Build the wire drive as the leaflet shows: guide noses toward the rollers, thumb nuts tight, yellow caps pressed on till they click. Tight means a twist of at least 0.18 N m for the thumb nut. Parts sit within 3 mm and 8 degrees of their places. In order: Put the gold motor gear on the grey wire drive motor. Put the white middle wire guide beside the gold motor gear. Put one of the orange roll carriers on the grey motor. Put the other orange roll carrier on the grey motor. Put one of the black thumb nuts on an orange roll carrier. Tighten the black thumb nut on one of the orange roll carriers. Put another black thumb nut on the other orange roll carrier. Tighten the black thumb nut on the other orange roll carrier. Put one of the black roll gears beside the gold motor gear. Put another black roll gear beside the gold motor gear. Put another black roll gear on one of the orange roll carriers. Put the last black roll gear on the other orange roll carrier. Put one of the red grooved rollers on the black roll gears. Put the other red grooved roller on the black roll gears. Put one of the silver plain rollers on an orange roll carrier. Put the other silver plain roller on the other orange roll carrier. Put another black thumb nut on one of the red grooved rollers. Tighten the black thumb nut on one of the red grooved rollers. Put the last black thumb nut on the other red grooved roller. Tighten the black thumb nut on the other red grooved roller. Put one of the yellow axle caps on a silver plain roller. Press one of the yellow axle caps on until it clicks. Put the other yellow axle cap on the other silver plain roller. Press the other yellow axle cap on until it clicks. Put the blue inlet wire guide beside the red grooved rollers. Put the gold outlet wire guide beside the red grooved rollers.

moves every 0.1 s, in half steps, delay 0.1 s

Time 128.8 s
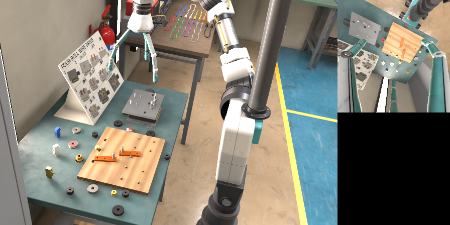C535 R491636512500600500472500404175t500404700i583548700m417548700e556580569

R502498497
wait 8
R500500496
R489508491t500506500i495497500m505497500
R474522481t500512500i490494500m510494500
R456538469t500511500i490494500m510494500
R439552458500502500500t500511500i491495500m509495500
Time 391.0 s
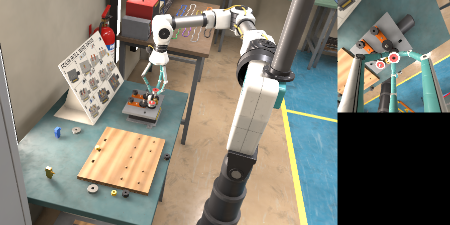C535 R510695575500600500598500518031t500479699i519511699m481511699e594609600

R502510497
R502510497
R502510497
R502510497
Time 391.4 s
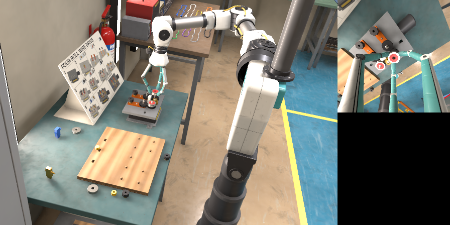C535 R510697575499600500598501518031t500479699i519511699m481511699e594609600

R502510497
R502508497
R502506497
R501504498
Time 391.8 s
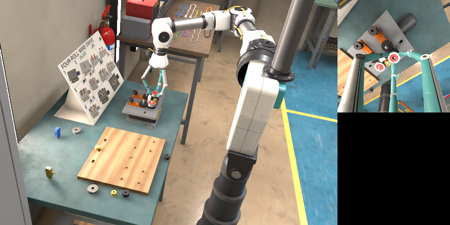C535 R510699575500600500598500518031t500479699i519511699m481511699e594610600

R501504498
R501504498
R501506498
R501508498
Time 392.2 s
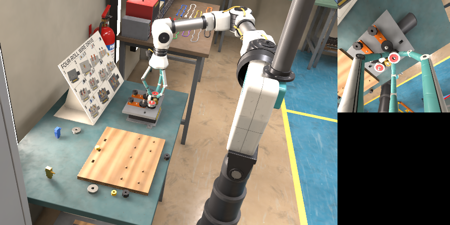C535 R510700575499600500598501518030t500479699i519511699m481511699e594610600

R501510498
R501496498
R501496498
hold
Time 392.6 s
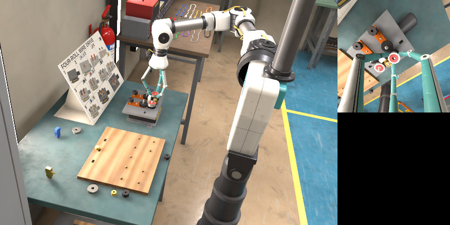C535 R510700575499600500598501518030t500479699i519511699m481511699e594610600

hold
hold
hold
R502498497
R502494497
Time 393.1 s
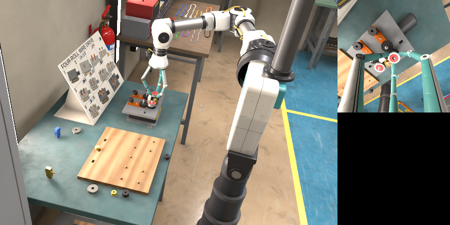C535 R510700575500600500598500518030t500479699i519511699m481511699e594610600

hold
R504494498
R504496498501500498500
R504498498
R502502497
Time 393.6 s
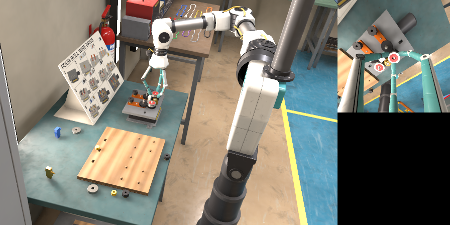C535 R510700575500600500598500518031t500479699i519511699m481511699e594610600

R502504497
R502504497
R502504497
hold
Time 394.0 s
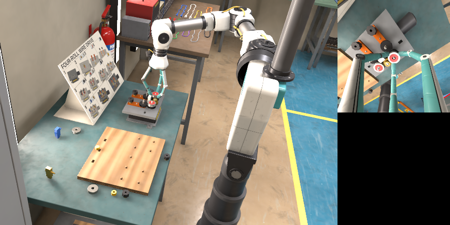C535 R511701575500600500598500518031t500479699i519511699m481511699e594610600

R502502497
R502504497
R502506497
R502506497
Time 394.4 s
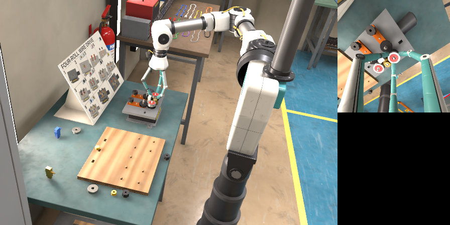C535 R511701575500600500598500518031t500479699i519511699m481511699e594610600

R502506497
R502504497
hold
hold
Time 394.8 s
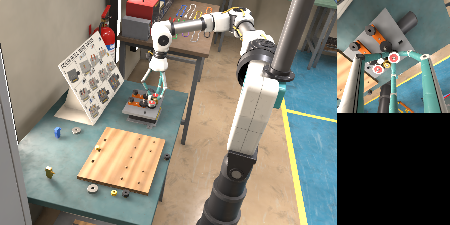C535 R511703575500600500598500518031t500479699i519511699m481511699e593611600

R501496498
hold
Rt500512497i482489494m517490494
hold
R502498497t500509498i488492496m512493496
R502500497t500503499i496498499m504498499
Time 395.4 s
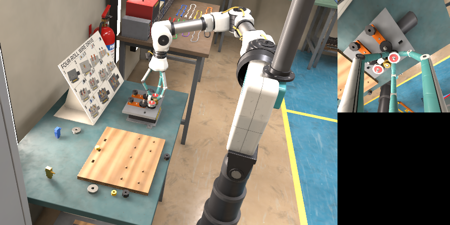C535 R511703575500600500598500518031t500479699i519511699m481511699e593611600

R500502496t500499500i501500500m499500500
Rt500499500i501501500m499501500
Rt500498500i501501500m498501500
Rt500497500i501501500m498501500
Rt500494500i504502500m496502500
R501500498t500493501
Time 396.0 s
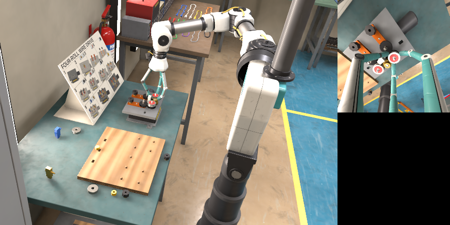C535 R511703575500600500598500518036t500477698i522513700m478512699e593611600

Rt500492502
Rt500493502m499501501
hold
Rt500494501
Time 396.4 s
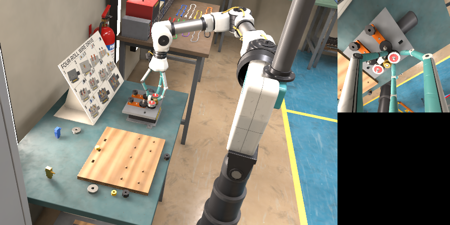C535 R511703575500600500598500518044t500472699i525514700m475514699e593611600

R499496497t500494501
R497480493
R488462485500496500500
R465448466500488500500t500501500
R443446444500478500500t500504500
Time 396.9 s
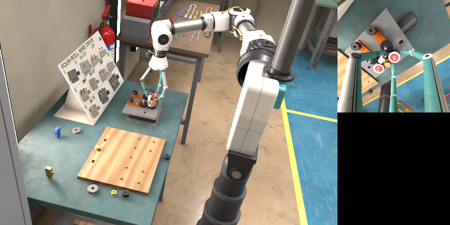C535 R510700574500600500598500519049t500466700i525514700m475515700e592610600

R422454421500468500500
R412464405500464500500
R407474397502460501500e377486477
R408484393502460501500e375486469
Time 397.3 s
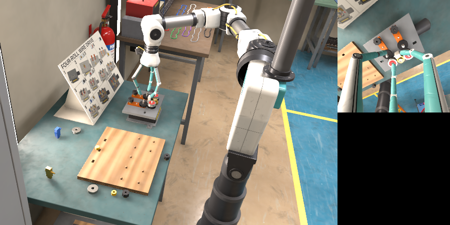C535 R499693564500600500595500533046t500470700i525514700m475515700e579608599

R409490391500460500500
R410496389500460500500
R409502391499460502500
R406506394499460502500
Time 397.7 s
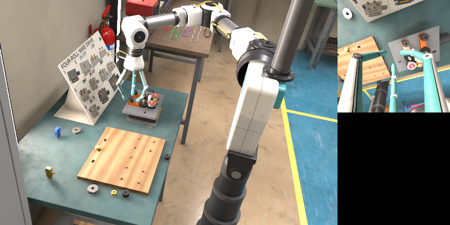C535 R482692545501600500583499556046t500470700i525514700m475515700e552607591

R403510399499460502500
R398516403499460502500e392512428
R393524412499460502500e396516421
R389530421501460503500e401518414
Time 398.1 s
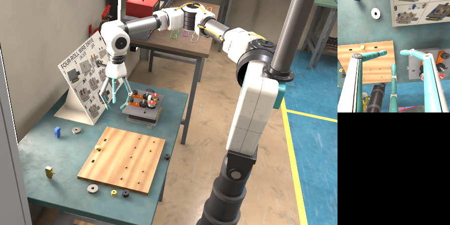C535 R467693531501600500570500571046t500470700i525514700m475515700e538608582

R384536437501460503500
R381548452501460503500
R385562475501460503500
R391572496501462503500
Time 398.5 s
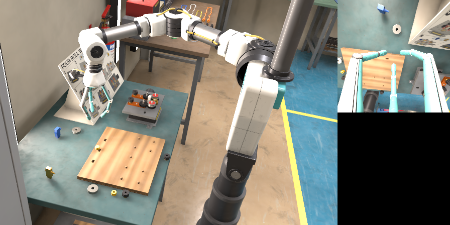C535 R446701519501600500550500587046t500470700i525514700m475515700e518613563

R413578517501464503500
R438578529501470503500
R466570535501478503500
R485556531
